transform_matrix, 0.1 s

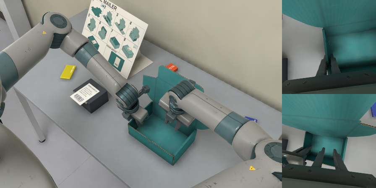R 621 -38 136, 16 19 -97, 4 -98 -19, 35. L 597 120 26, 26 4 -97, 2 -100 -4, 14. Base. Camera 70 -372 1038, 49 44 -75, 66 -75 -1
right matrix: 0.986 0.036 0.164 0.621 0.004 -0.982 0.191 -0.038 0.168 -0.188 -0.968 0.136; gripper: 0.035
left matrix: 0.966 0.021 0.257 0.597 0.011 -0.999 0.041 0.120 0.257 -0.036 -0.966 0.026; gripper: 0.014
base: 0.000 0.000 0.000

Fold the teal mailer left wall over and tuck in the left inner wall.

right matrix: 0.992 0.048 0.114 0.638 0.003 -0.930 0.368 0.041 0.124 -0.365 -0.923 0.135; gripper: 0.015
left matrix: 0.966 0.022 0.257 0.597 0.009 -0.999 0.053 0.121 0.257 -0.049 -0.965 0.024; gripper: 0.011
